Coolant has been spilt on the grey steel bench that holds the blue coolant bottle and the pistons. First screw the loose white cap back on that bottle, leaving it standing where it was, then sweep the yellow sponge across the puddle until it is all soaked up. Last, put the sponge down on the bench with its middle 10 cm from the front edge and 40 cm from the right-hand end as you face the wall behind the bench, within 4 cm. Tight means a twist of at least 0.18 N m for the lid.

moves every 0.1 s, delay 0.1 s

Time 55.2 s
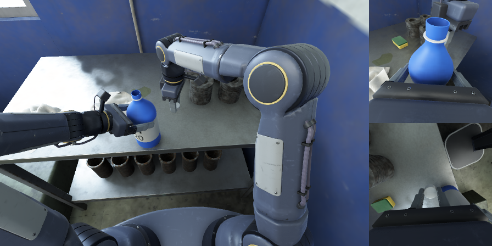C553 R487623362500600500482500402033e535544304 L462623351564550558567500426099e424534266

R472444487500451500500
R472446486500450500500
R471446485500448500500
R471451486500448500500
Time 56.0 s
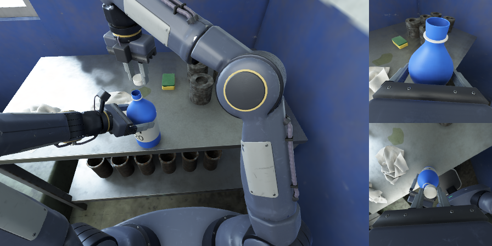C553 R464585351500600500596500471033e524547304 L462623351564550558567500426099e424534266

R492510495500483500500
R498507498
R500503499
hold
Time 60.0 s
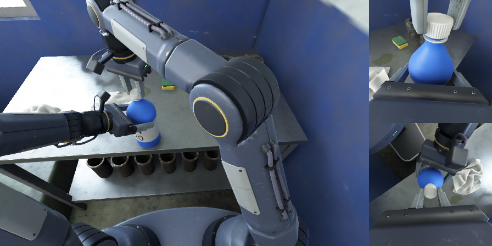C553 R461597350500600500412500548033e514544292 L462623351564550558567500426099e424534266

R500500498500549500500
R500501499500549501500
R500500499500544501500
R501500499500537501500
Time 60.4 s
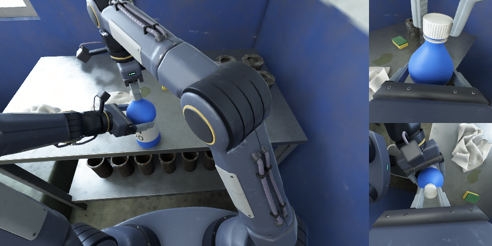C553 R460597350500600500464500593033e511544290 L462623351564550558567500426099e424534266

R500501498500529500500
R500501498500522500500
R500501499501514500500
R501501499500510501500
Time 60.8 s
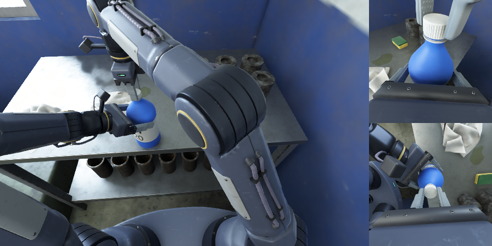C553 R460597350500600500501500600033e509545289 L462623351565550558566500425099e425534266

hold
hold
R500500498501501500500
hold
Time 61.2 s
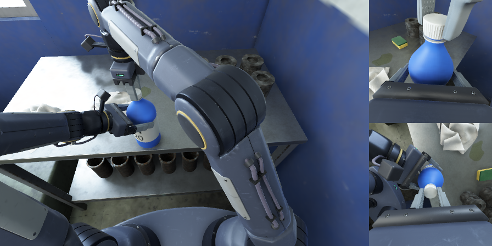C553 R461597350500600500507500600033e509545288 L462623351565550557566500425099e425534266

hold
R500501499500500500513 L502500500500499500511
hold
hold
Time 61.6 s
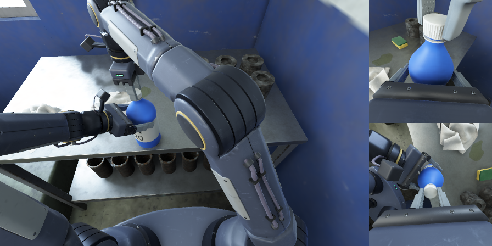C553 R460597350500600500507500600033e509545288 L462623351565550558566500425099e425534267

hold
L501499499
hold
hold
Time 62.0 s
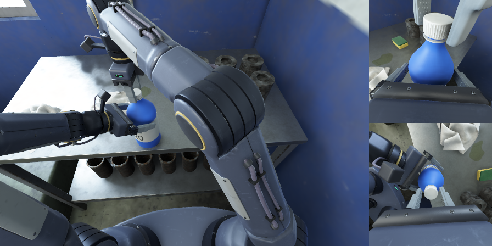C553 R460598350500600500507500600046e509545288 L462623351565550558567500426110e425534267

hold
hold
hold
R502494499 L498499496
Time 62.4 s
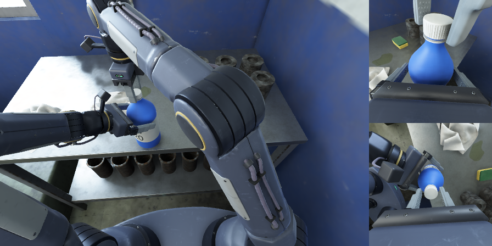C553 R460598350500600500507500600046e509545288 L462623351564550558567500426110e425534266

R502486500 L494499492
R502475504502503501500 L486499486
R503468512505506501540 L480500481
R508472531511515503540 L474499476
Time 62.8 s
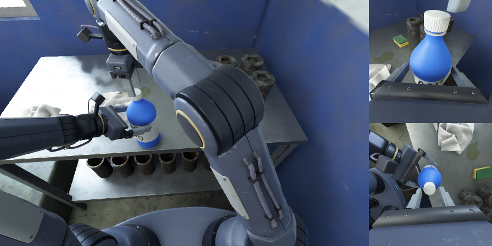C553 R460590351499600502510498599046e509545289 L457623347564550558567500426110e423534264

R512484549516524505540 L471497472
R514505559519528508540 L468493469
R514524558519527510540 L468491470
R514535556518526511530 L475491476
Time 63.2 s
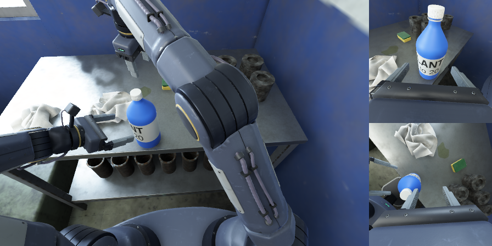C553 R464588371496597524542480588070e509547292 L445621336564549558567500426110e419534252

R513539554518524513500 L484493484
R512541551517522514500 L494497493
R512543550516521515500
R512543548515520515500e477520509
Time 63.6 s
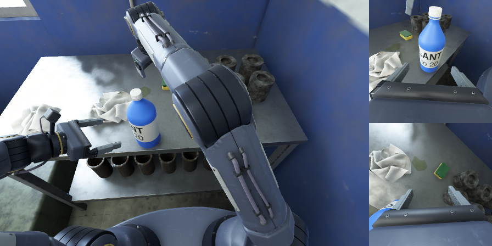C553 R469604394491587549573472563092e508548294 L439619330564550558567500426110e417534243

R512544548515520517500e468530510 L501499499
R511543548516519518500e467537513
R513542548516517519500e472542519
R513540545514515518500e480542523
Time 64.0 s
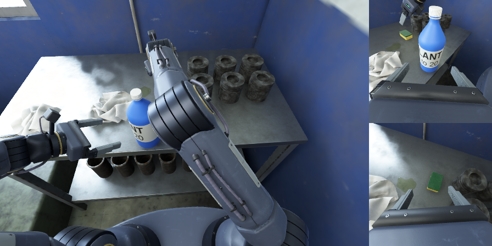C553 R473622414488573568592482535092e497559298 L439619330564550558567500426110e417534243

R512539541513513516500e487542526
R507534532509509512500e492538522
R504529522506505508500e496531518
R502519512503502504500e499520512
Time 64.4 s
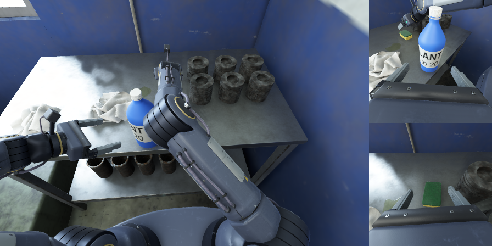C553 R476638430487559579598498518092e491576308 L439619330564550558567500426110e417534243

R502512505e501511507
Re501504503
R501501499
hold
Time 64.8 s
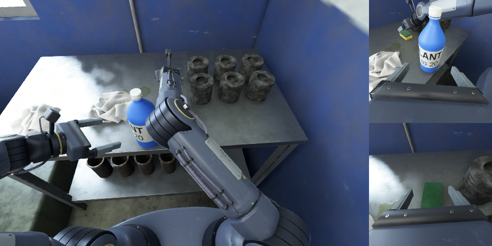C553 R476642432486557581599500517092e491581311 L439619330564550558567500426110e417534243

hold
hold
R501503501
R501509504
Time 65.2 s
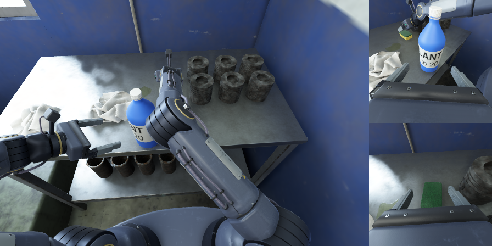C553 R476642432486557581599500517092e491581311 L439619330564550558567500426110e417534243

R501518507
R500522508
R500523507
R500519506
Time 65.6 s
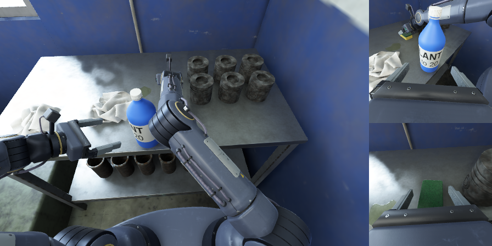C553 R476650436486558580599500517092e491587315 L439619330564550558567500426110e417534243

R501514503
R501508501
hold
hold
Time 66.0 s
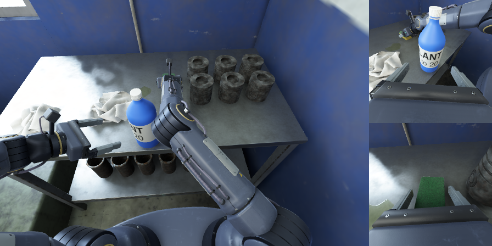C553 R476655437486558581599500517092e491592317 L439619330564550558567500426110e417534243

R502499499500500500460
R502499499500500500460
R501499499500500500460
R501499499
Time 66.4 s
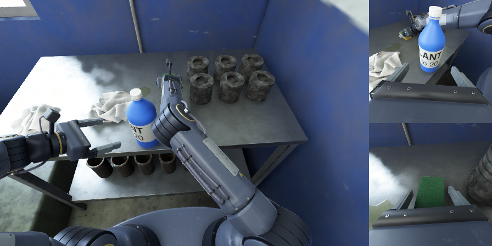C553 R476655437486558581599500517090e491592317 L439619330564550558567500426110e417534243

R501499499500500500464
hold
hold
hold
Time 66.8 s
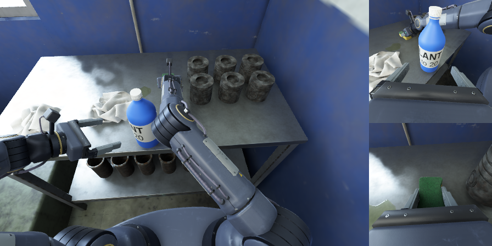C553 R476655437486558581599500517051e491592317 L439619330564550558567500426110e417534243

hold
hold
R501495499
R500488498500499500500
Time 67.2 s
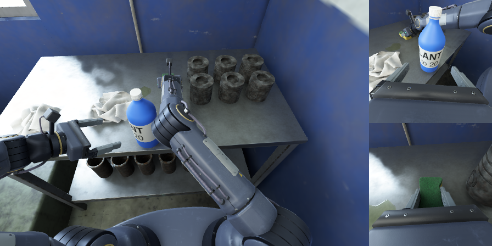C553 R476655437486558581599500517050e491592317 L439619330564550558567500426110e417534243

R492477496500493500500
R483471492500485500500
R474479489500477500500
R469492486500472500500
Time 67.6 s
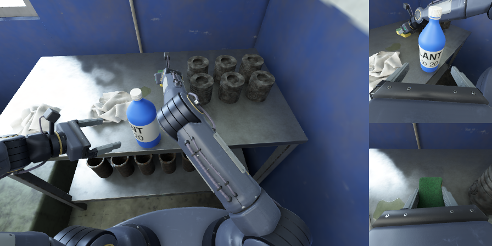C553 R471646435475558578595500531059e496584318 L439619330564550558567500426110e417534243

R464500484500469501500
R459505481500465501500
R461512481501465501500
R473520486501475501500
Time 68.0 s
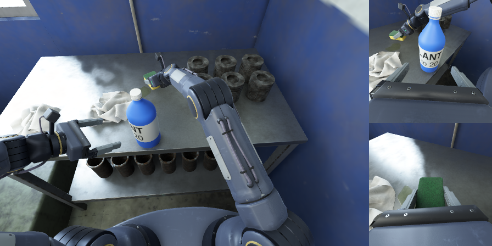C553 R455647428443558559572500570066e513579326 L439619330564550558567500426110e417534243

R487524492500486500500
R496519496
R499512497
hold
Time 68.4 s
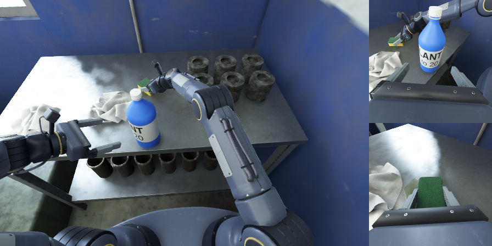C553 R449655426433557548558499582056e516589332 L439619330564550558567500426110e417534242

hold
R502504499499500500500
hold
hold
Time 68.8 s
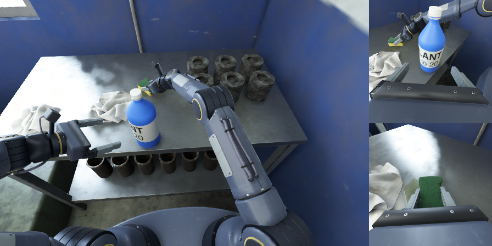C553 R449656426433557548558500582050e517589332 L439619330564550558567500426110e417534243

R497503494
R492503489
R485503481
R479503475
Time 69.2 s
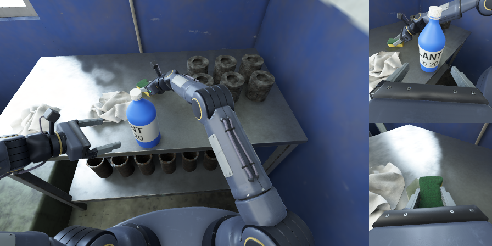C553 R447656424433557548558500581050e516588332 L439619330564550558567500426110e417534243

R474503471
R474503474
R476503487
R479503502
